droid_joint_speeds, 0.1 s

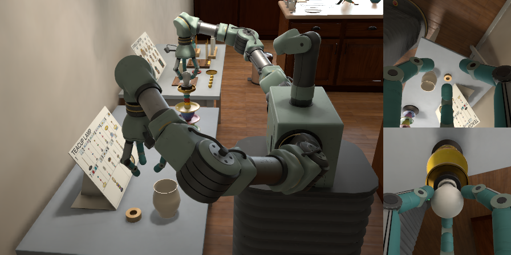R joints 140 65 -131 67 -120 128 -95, 441 -584 1130, 0 0 -100, -70 -71 0, 44, tips 0 -30 147, 26 16 147, -26 15 146. L joints 123 48 -90 98 -120 144 53, 437 273 1199, 0 0 -100, 57 82 0, 41, tips 0 28 146, 25 -15 146, -25 -15 146. Torso joints 354. Base. Camera 228 1015 1704, 11 -88 -47, -99 -11 -3

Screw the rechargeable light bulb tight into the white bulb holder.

[0.01, 0.00, 0.00, 0.01, 0.00, 0.00, 0.00, 0.82, 0.000, 0.077, -0.032, -0.092, -0.058, -0.056, 0.095, -0.055, -0.056, 0.00, 0.00, 0.00, 0.00, 0.00, 0.00, 0.00, 0.71, 0.000, 0.000, 0.000, 0.000, 0.000, 0.000, 0.000, 0.000, 0.000, 0.000, 0.000, 0.000, 0.00]
